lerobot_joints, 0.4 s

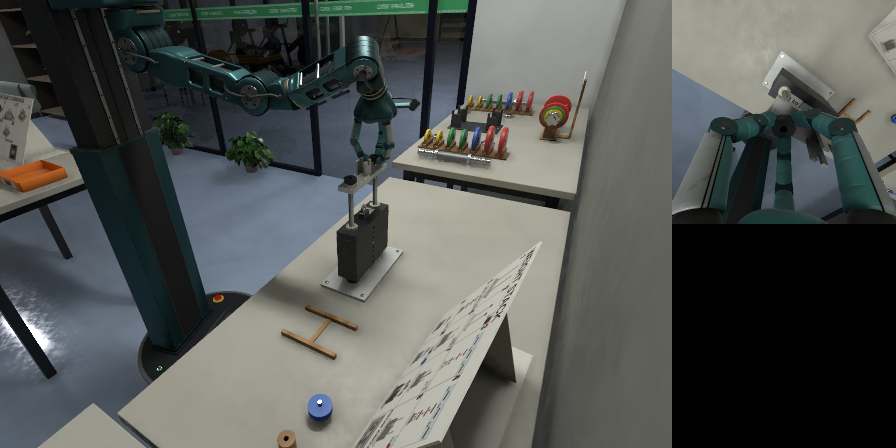R joints 6 68 46 43 -106 109, 671 14 305, 0 1 -100, -16 -99 -1, 22, tips 0 -19 152, 17 10 151, -17 10 152. Torso joints 660. Base. Camera 859 -841 636, -28 81 -51, 95 30 -4
{"j1.pos": 5.7, "j2.pos": 68.0, "j3.pos": 46.3, "j4.pos": 42.5, "j5.pos": -106.0, "j6.pos": 109.1, "grip.pos": 15, "thumb_x.pos": 0.0, "thumb_y.pos": -19.1, "thumb_z.pos": 151.8, "index_x.pos": 17.0, "index_y.pos": 9.8, "index_z.pos": 151.3, "middle_x.pos": -16.6, "middle_y.pos": 9.6, "middle_z.pos": 151.8, "t1.pos": 660.2, "forward.pos": 0.0, "left.pos": 0.0, "turn_left.pos": 0.0}

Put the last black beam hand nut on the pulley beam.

{"j1.pos": 5.7, "j2.pos": 67.7, "j3.pos": 45.9, "j4.pos": 42.4, "j5.pos": -105.5, "j6.pos": 108.6, "grip.pos": 5, "thumb_x.pos": 0.0, "thumb_y.pos": 12.0, "thumb_z.pos": 131.8, "index_x.pos": -13.1, "index_y.pos": -12.2, "index_z.pos": 127.3, "middle_x.pos": 14.5, "middle_y.pos": -13.5, "middle_z.pos": 125.7, "t1.pos": 660.1, "forward.pos": 0.0, "left.pos": 0.0, "turn_left.pos": 0.0}
